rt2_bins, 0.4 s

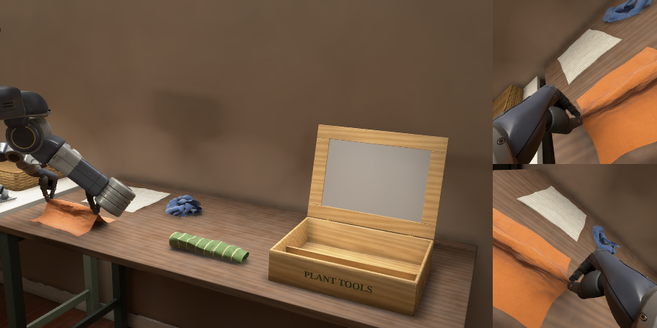R 415 -132 894, 0 0 -100, 100 -4 0, 0, tips 15 38 125, 17 50 125, 6 45 63, -10 43 56, -22 42 51. L 427 123 895, 0 0 -100, -100 4 0, 0, tips 15 -38 125, 16 -52 126, 6 -45 63, -10 -42 56, -22 -42 51. Base. Camera -911 -1407 1538, 86 44 -25, 46 -89 2

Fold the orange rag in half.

0 121 128 161 128 128 131 255 128 128 128 128 128 128 128 128 128 128 128 128 128 128 128 118 128 161 128 128 131 255 128 128 128 128 128 128 128 128 128 128 128 128 128 128 128 128 128 128
